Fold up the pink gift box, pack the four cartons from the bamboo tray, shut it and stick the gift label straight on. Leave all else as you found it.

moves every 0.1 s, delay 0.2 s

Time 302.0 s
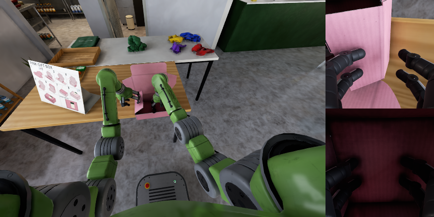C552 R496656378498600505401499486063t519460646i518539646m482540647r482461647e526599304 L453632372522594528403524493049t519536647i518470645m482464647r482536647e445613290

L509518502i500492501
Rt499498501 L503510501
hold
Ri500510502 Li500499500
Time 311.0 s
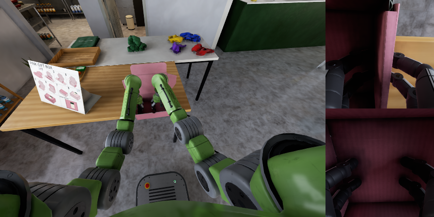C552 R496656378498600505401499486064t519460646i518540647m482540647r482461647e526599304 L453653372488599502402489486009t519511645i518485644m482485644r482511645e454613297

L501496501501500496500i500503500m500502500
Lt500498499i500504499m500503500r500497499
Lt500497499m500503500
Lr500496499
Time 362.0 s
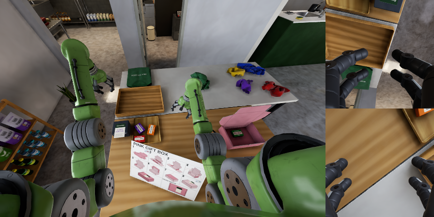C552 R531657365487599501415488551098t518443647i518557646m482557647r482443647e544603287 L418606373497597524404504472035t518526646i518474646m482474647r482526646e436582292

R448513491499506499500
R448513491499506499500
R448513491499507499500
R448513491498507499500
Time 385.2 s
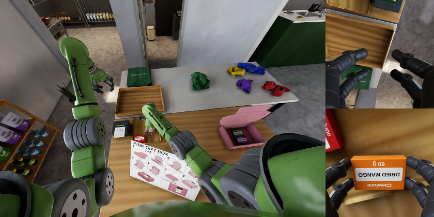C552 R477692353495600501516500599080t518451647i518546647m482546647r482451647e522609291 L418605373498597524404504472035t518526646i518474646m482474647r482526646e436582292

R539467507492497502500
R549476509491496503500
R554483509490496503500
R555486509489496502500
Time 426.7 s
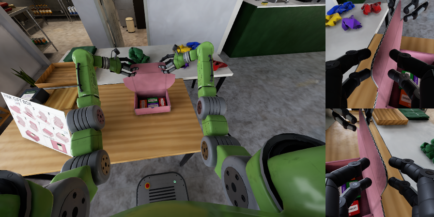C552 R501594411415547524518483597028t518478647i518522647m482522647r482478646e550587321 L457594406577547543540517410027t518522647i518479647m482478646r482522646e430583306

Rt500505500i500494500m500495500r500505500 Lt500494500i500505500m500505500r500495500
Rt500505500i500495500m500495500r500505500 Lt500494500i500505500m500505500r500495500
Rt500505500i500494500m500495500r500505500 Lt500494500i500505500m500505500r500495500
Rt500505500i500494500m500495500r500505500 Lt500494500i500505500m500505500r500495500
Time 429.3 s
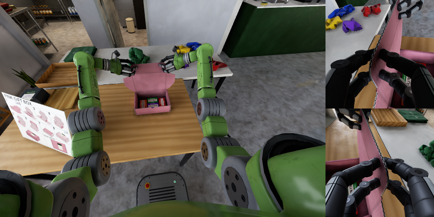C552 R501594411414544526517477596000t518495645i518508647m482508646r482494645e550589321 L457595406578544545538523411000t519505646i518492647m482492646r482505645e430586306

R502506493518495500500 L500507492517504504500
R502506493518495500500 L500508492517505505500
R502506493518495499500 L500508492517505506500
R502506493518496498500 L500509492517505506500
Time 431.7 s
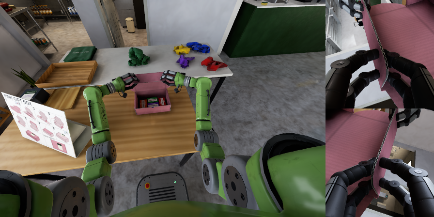C552 R502608401412514546473406477000t518493646i518506645m482504645r482491647e551622298 L458607396575514565469594516000t518506647i518493645m482494645r482507646e435619284

R500511503518504498500 L499509503517497507500
R499509504518504498500 L499510504518497506500
R499508505518503499500 L499509505518497505500t500477487i501530482m501526484r501469479
R500506505515503500500t500522486i501473485m501475484 L499508505514498505500
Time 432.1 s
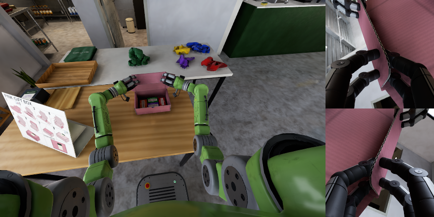C552 R502611402414502551470417454000t518492647i518506645m482505645r482491647e550626295 L458610397571502570460584538000t518506647i518493645m482494645r482508647e436624282

R500504503509503500500 L499506503508498503500
Rr501533477 L500504500502498502500
hold
hold
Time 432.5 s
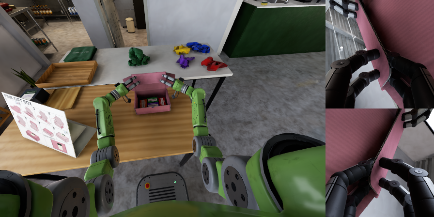C552 R501612404415491552470428438000t519492647i518506645m482504645r482491647e550628295 L458612399570490570456572554000t518507647i518493645m482494645r482508647e437626282

Rt499523487i501473486m501476485r501534477
R501500500497502498500t500514493i500483493m500485492r500522488 L500503499497499501500t500485493i500519491m500516492r500480489
R501498497490501498500t500502499i500497499m500497499r500504498 L500501496490499499500t500497499i500504499m500503499r500496499
R502496494484501499500t500499500i500501500m500501500r500499500 L501499493484500498500t500501500i500499500m500499500r500501500
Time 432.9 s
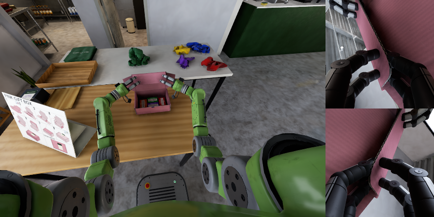C552 R501612404415491552470428438000t518492647i518506645m482504645r482491647e550628295 L458612399570491571456572553000t518507647i518493645m482494645r482508647e437626282

R502495492481501499500t500499500i500502500m500501500r500498500 L501498491482500497500t500502500i500498500m500499500r500502500
R502494492481500498500t500498500i500502500m500501500r500498500 L501498491481501497500t500502499m500499499r500502499
R502493493481499499500t500498499i500503500m500501499r500498499 L502497492481501497500t500502499i500498499m500499499r500503499
R502493495481499499500t500493499i500508500m500508499r500493499 L502495494482501496500t500508500i500493500m500493500r500507500
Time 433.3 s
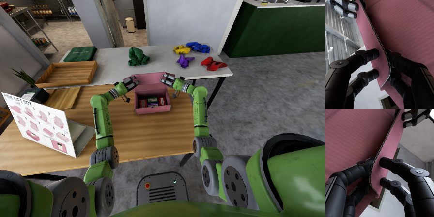C552 R502611402415502553469418453002t518490647i518507646m482507646r482489648e550627294 L458611397571502571459582539002t518509648i518491646m482491646r482509647e437625280

R501493496482499499500t500488500i500514501m500516500r500488500 L501494496482501496500t500512500i500485500m500485501r500512500
R500492496482499499500t500484500i500518501m500523500r500484500 L500493497482501496500t500516499i500478500m500477500r500516500
R500491497482500499500t500486500i500516501m500518501r500485500 L500492498482501496500t500515499i500475499m500478500r500516500
R500491498482500499500i500511500 L500491498482500497500i500478498m500489500
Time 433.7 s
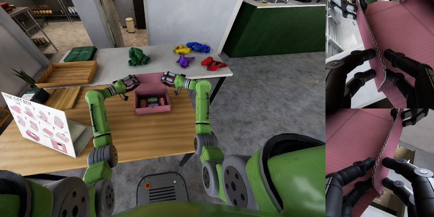C552 R502609400415517549468408477015t518483646i518514646m482514645r482483647e550623296 L458610394572517567464592516016t518516648i518483646m482484646r482515647e436621282

R500492499481499499500m500504501 L500490499482500497500i500493500m500499501
R500491499481499499500r500498500 L501491499482501496500i500505501
R501491499482500499500 L500491499482501496500i500510502
R508491497483500499500 L493491495483500497500i500508501
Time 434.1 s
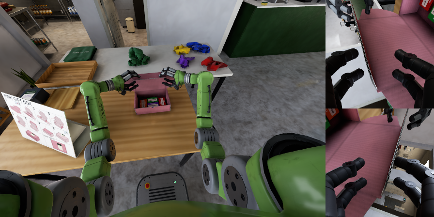C552 R502606399415531542467405502045t518469647i518530647m482531646r482469647e551617301 L458607394574530560469595491055t518530647i518459645m482466646r482530647e434614287

R524490492486499498500 L479490486485500499500
R537490487490498496500 L467490478490501501500
R540492487497497494500 L465492478496504504500
R533495491503494493500 L471495483502507507500
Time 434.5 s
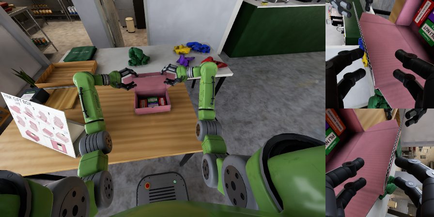C552 R507603397415541533466409525046t518469647i518531646m482531647r482469647e553609306 L455604391576541551473591467046t518531647i518468647m482469647r482531647e431607291

R519498498509492493500 L482498493507508510500
R509500503513490493500 L490500501510509511500
R504502504514490493500 L495502503511510510500
R504501504514490493500 L495501502512510510500
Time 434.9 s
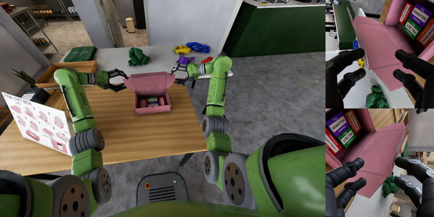C552 R520601394417548528456413520046t518469647i518531646m482531647r482469647e559605309 L442601385575548546462588471046t518531647i518469647m482469647r482531647e425602292

R504501503514491493500 L495500502512510510500
R504500502514491493500 L496500502512509510500
R504500503514491493500 L496500502512509511500
R504501503514490493500 L495501502512509511500
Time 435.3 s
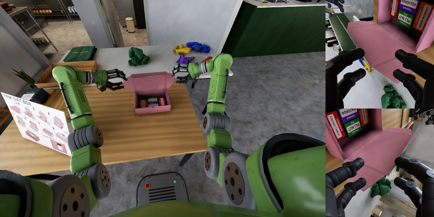C552 R522602396418552526446416495046t518469647i518531646m482531647r482469647e559603311 L440603386574551543446584493046t518531647i518469647m482469647r482531647e424601294

R504501503514490493500 L495501502512509510500
R504501503514491493500 L496501502512510510500
R503500503514491493500 L496500502512510510500
R503500503514491493500 L496501502512509510500
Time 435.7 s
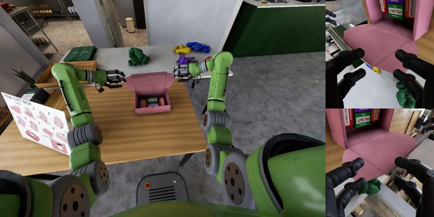C552 R524603398420555525440426470046t518469647i518531646m482531647r482469647e560602314 L438603388572555543435574516046t518531647i518469647m482469647r482531647e423600297

R504500503514491493500 L495500502512509510500
R504501503514491493500 L495501502512509511500
R504501503514491493500 L495500502512509511500
R504500503514490493500 L496501501511509510500
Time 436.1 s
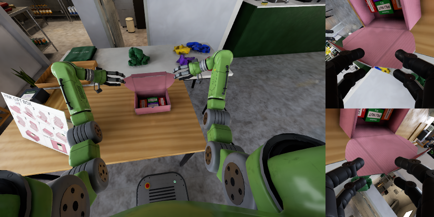C552 R526603399423558526438441448046t518469647i518531646m482531647r482469647e560601315 L436604389570557542429559538046t518531647i518469647m482469647r482531647e422600298

R504501503514490493500 L496500502511509510500
R504501503514491493500 L495501502512510510500
R504501503514491493500 L496501502512510510500
R504500503514491493500 L496501501512509510500
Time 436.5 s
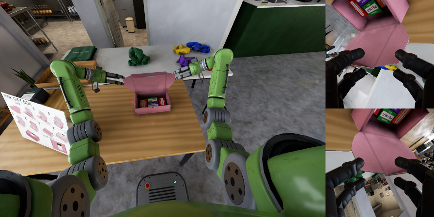C552 R527604401425560527442461428046t518469647i518531646m482531647r482469647e560601317 L434605390567560543428540557046t518531647i518469647m482469647r482531647e421600300

R504501503514491493500 L495500502512509510500
R504500502514491494500 L495501502512509510500
R504501503514491493500 L496500502512509510500
R504501503514491493500 L496501501512509510500
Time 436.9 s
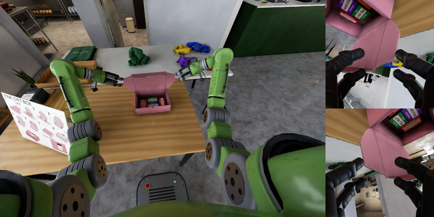C552 R529605403428562530450483415046t518469647i518531646m482531647r482469647e561602318 L432606392564562545433517572046t518531647i518469647m482469647r482531647e421600301

R503501503514490493500 L495501502512509511500
R504501503514490493500 L495501502512509511500
R504501503514491493500 L495500502512510510500
R504503505513491494500 L495504504511510509500
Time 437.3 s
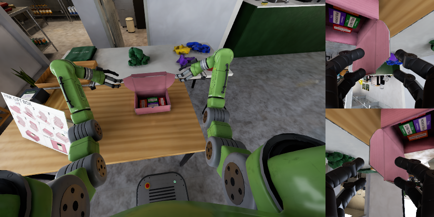C552 R531606405430563532463506407046t518469647i518531646m482531647r482469647e561602318 L429606393561563547443494582046t518531647i518469647m482469647r482531647e421601301

R505510511511490496500 L493510510508510507500
R504516516507490498500 L492516515505509504500
R503517518502493500500 L493517516502507500500
R502514514499496501500 L495514513499504499500
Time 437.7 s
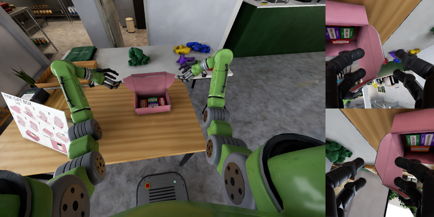C552 R533608409430563534478526406046t518469647i518531646m482531647r482469647e562602320 L427609396560564548458474587046t518531647i518469647m482469647r482531647e420601303

R501507506 L497507505499501499500
hold
hold
hold
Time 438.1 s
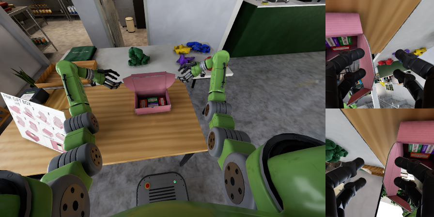C552 R533614414427562529485527405046t518469647i518531646m482531647r482469647e563597323 L425615401564563544464474590046t518531647i518469647m482469647r482531647e417596306

hold
hold
L501500501
hold
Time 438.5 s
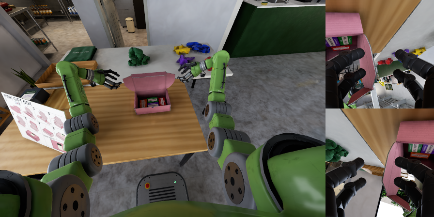C552 R533614414428562529485527405046t518469647i518531646m482531647r482469647e563598324 L425614402564563544464474589046t518531647i518469647m482469647r482531647e417597307

hold
hold
R494504500499499502500t500504500i500496500m500495500r500505500 L507502498499501497500t500496500i500505500m500505500r500495500
R486510502498498504500t500505500i500495500 L515507499498501495500t500495500
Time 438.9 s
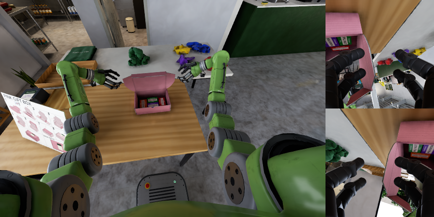C552 R533614414428562529485527405046t518469647i518531646m482531647r482469647e563598323 L425615402564563544464474589046t518531647i518469647m482469647r482531647e417597307

R479513501497497504500t500505500m500495500r500506500 L521511501498502496500t500495500i500505500m500506500r500495500
R477514499498497502500t500505500i500495500m500495500r500506500 L522512502498502498500t500495500i500505500m500506500r500495500
R479512497499498500500t500505500i500496500m500495500r500506500 L520511502498502499500t500495500i500505500m500506500r500495500
R482510496498498500500t500505500i500496500m500495500r500506500 L517509501t500495500i500505500m500506500r500495500
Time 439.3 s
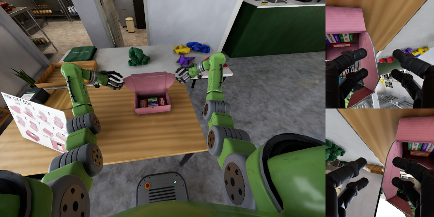C552 R528618415424560526486524404037t518474646i518527646m482527647r482473647e561597325 L430617402568561542464478591037t518526647i518473647m482474647r482527647e419598307

R485507496t500505500i500496500m500495500r500506500 L514506501499501500500t500495500i500505500m500506500r500495500
R488506497499499500500t500505500i500496500m500495500r500506500 L511505500499501500500t500495500i500505500m500506500r500495500
Rt500505500i500496500m500495500r500506500 L506503499t500495500i500505500m500506500r500495500
R498500499t500505500i500496500m500495500r500506500 Lt500495500i500505500m500506500r500495500
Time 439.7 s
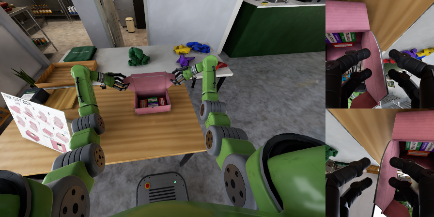C552 R520622414423560522489521403027t518480646i518523646m482522647r482480647e557598325 L438622403569561539466480592026t518520647i518478647m482480647r482521647e423599308

Rt500505500i500496500m500495500r500506500 Lt500495500i500505500m500506500r500495500
Rt500505500i500496500m500495500r500506500 Lt500495500i500505500m500506500r500495500
Rt500505500i500496500m500495500r500506500 Lt500495500i500505500m500506500r500495500
Rt500505500i500496500m500495500r500506500 Lt500495500i500505500m500506500r500495500
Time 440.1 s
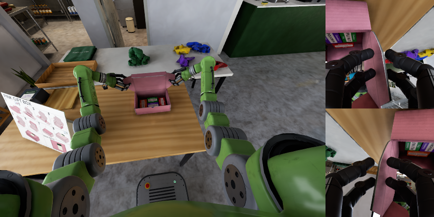C552 R518624414423561521490521403016t518486646i518518646m482516647r482487647e557598325 L439623403569561538466481592014t518514647i518484647m482487647r482516647e423600308

Rt500505500i500496500m500495500r500506499 Lt500495500i500505500m500506500r500495500
R500499497500501500500t500505500i500496500m500494499 L501499499500499500500t501500500i500505500m500502499r500494500
R500500494500507500500t500504500i500495500m500499499r500501499 L502500495500494499500t500501500i500506500r500494500
R499500490499512501500 L504500491499488499500t500495498i500506497m500509496r500493497
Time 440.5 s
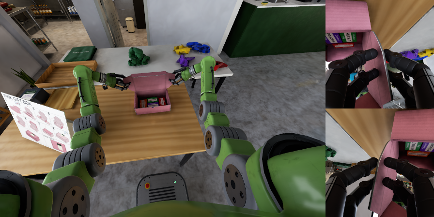C552 R518624414423561521490521403006t518492646i518514646m482511647r482493647e557598325 L439623403569561538466480592003t518509647i518490647m482492648r482510647e423599308

R499500488498515502500t500500499i500495500 L505500488498485498500t500483492i500519489m500523488r500480488
R499500488498516502500t500510495i500488495m500485494r500514494 L505500489498484498500t500474485i500529480m500535478r500468478
R498500488498516502500t500521488i500476486m500471485r500527484 L505499490499484497500t500472483i500532478m500538474r500465475
R497500489497516502500t500529482i500468478m500463476r500536475 L505499490499484497500i500531479
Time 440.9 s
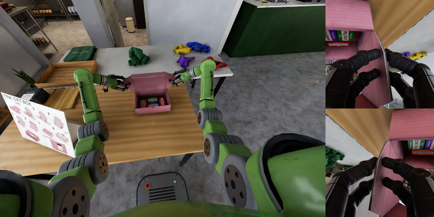C552 R518624412427560532475519405001t518493647i518510647m482511647r482493647e555608318 L440623401564561547453483586000t518509647i518494646m482493647r482508647e426608302

R496500490497515503500 L506499491498484496500i500530480m500537475
R495500490497515504500t500527483i500470480m500465477 L507499492498484496500
R495500490497516504500 L507499492498485495500
R494500491497515504500t500526484 L508500493499485495500
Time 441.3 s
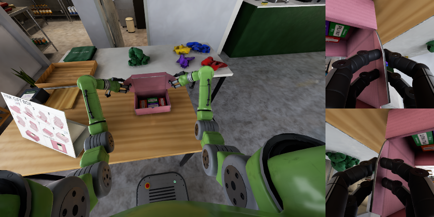C552 R518624408434560546453515413000t518494646i518507645m482508646r482495646e552617308 L442623398553560559433487573000t518507646i518495645m482494646r482507646e431617293

R493500492497515505500 L509500494499485494500
R493500492498515506500 L509500494499485494500
R492500492498515506500 L509500495499485494500
R492500493498515506500 L510500495500485494500
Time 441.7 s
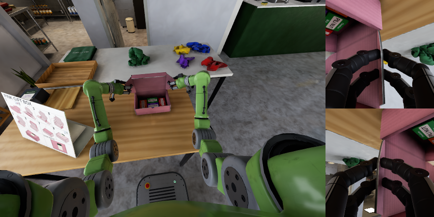C552 R516624405443559558433508426000t518495646i518507645m482508646r482496646e549623301 L444624395542559569418493556000t518507646i518495645m482495646r482507646e436622286

R491500494498515506500 L511500496501485494500
R491501494499515506500 L510501496501485493500
R491501494500515506500 L510501497502485493500
R491501494501515507500i500468479m500464476r500533477 L511501497502485494500t500475486i500532479m500537474r500466477
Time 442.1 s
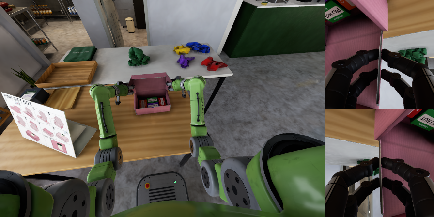C552 R514625403453557567418500443000t519495646i518508645m482509646r482496645e545627293 L447624394530557576407501536000t518506645i518494645m482495647r482507646e441626280

R490501495501515507500 L511501497503485494500
R490501495502514507500 L511501497504486494500
R492503493506510507500 L509503495508490495500i500533477m500538473
R495506491510506507500 L508506493511494496500
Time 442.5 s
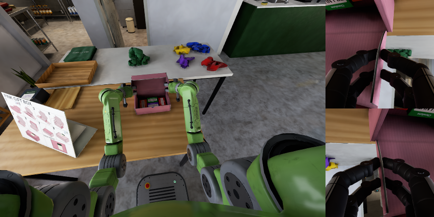C552 R511625401465553577407493463000t519496645i518508645m482509646r482497645e542631287 L450625393517553583401509514000t519506645i518493646m482494647r482506645e446629274

R498508490513500506500 L505509491514500498500
R500509490514494504500 L503510490515506500500
R501510491515492502500t500523486i500466477m500463475r500532478 L501511490515508502500
R502511492516492502500 L501511491515508503500
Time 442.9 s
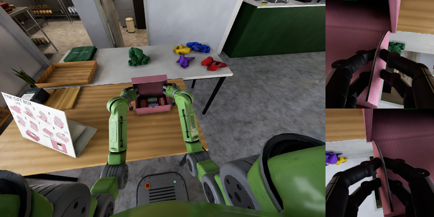C552 R509627398468540586405488471000t519497645i518509646m482509646r482497645e542635276 L452626390511540591401513506000t519505645i518493646m482494647r482506645e448634264

R502512492516492501500 L501512492515508503500
R502511493514493500500 L500512493514508503500t500477486i500535476m500538472
R501507496509496500500 L500508496509505502500
hold
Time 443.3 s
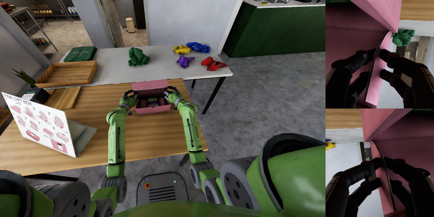C552 R510631395458520589409494459000t519497645i518509646m482509647r482496645e545640266 L452630387519521596402507518000t519505645i518493646m482494647r482507645e448639253

L502501500
hold
Lt500483491i500528483m500531481r500474485
Ri500465476m500462474r500532479 Lt500494497i500510495m500511495r500490496
Lt500501500i500499500m500499500r500501500
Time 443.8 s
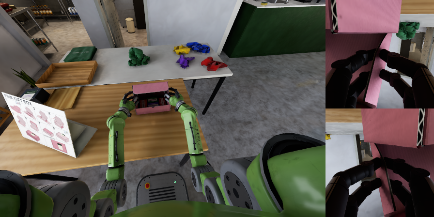C552 R511632394456514589410497456000t519497645i518509646m482509647r482497645e546640263 L452632386522514596403503522000t519505645i518493646m482494647r482506645e448640251

Lt500501500i500499500m500499500r500501500
L501501500t500502500i500499500m500498500r500501500
Lt500502500i500499500r500502500
Lt500506500i500495499m500493499r500505500
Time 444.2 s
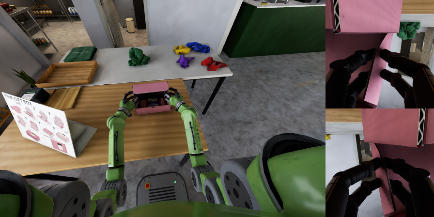C552 R511632394456514589410497456000t519497645i518509646m482509647r482497645e546640264 L452631386523513596403504523001t519507645i518490647m482492648r482509646e448640251

Lt500514501i500489499m500487499r500513500
Lt500522501i500485500m500483499r500521500
Lt500526499i500483500m500482499r500523499
Rt500522487i500465475m500462472r500531480 Lt500512500r500512500
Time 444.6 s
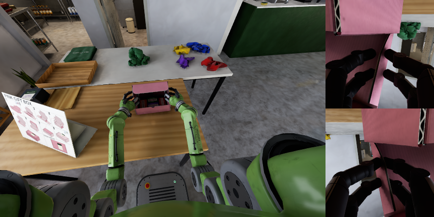C552 R510632394456514589410497456000t519497645i518509646m482509647r482497645e546640264 L452632386523514596403504523017t519517646i518484646m482484647r482516646e448640251

Lt500502500m500493500
Lt500496501i500497500r500499501
hold
L500499497
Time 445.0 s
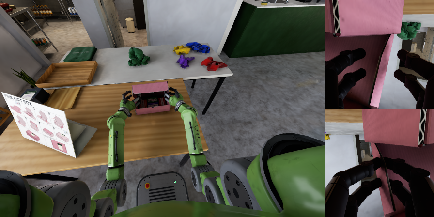C552 R510632394456514589410497456000t519497645i518509646m482509647r482497645e546640264 L452632386523514596403504523047t519533646i518470646m482469647r482532646e447640251

L501498486t500499500
L502496473499499500500
L501495465498499499500
L500493465497498497500
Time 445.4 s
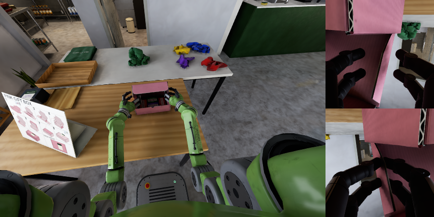C552 R510632394456514589410497456000t519497645i518509646m482509647r482497645e546640264 L453632382523514596403504523046t519531647i518470646m482469647r482531647e448640249

L493489471494497493500
L487485479491496488500
L484484484490495486500
L483484487489494486500
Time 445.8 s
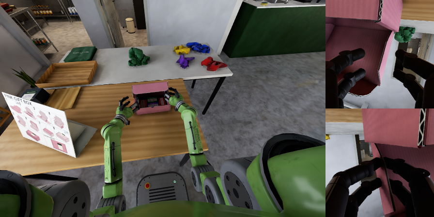C552 R510632395456514589410497456000t519497645i518509646m482509647r482497645e546640264 L451628369521520596403512519045t519531647i518470646m482469647r482531647e449639237

Rt500521488i500464475m500461472r500530481 L485483490489494486500
L487482492489494486500
L490481494489493487500
L493480497489492487500
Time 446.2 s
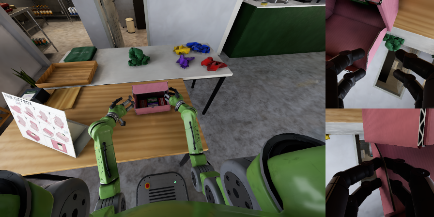C552 R510632394456514589410497456000t519497645i518509646m482509647r482497645e546640264 L444621364518531593406535507045t519531647i518470646m482469647r482531647e450637238

L495480500489492487500
L497479502489491488500
L499478503489491488500
L501478504489491488500
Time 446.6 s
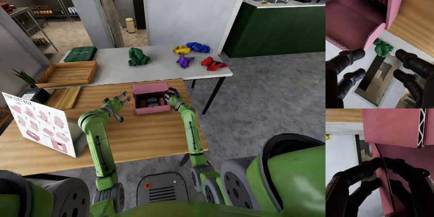C552 R510632395456514589410497456000t519497645i518509646m482509647r482497645e546640264 L441614363515543589415551489045t519531647i518470646m482469647r482531647e448633246

L501478505489490488500
Ri500464474m500461471 L501478506489490488500
L503478506489490488500
L504479506489490488500
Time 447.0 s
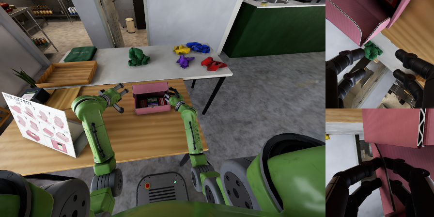C552 R510632394456514589410497456000t519497645i518509646m482509647r482497645e546640264 L441605365511555583428562468045t519531647i518470646m482469647r482531647e445626259

L507481507490489489500
L509484507490489490500
Rm500461470r500529482 L513487507490488490500e505475523
L516489508490487491500e507478524
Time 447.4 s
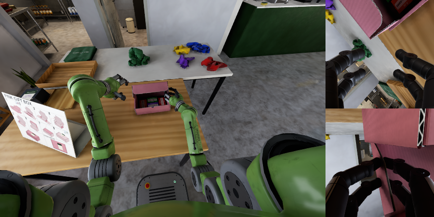C552 R510632394456514589410497456000t519497645i518509646m482509647r482497645e546640264 L443597368508566574445565448045t519531647i518470646m482469647r482531647e445615271

Re500500500 L520492510490486492500e511477521
L524495510490486493500
L527497510490486494500
L528497510491485494500
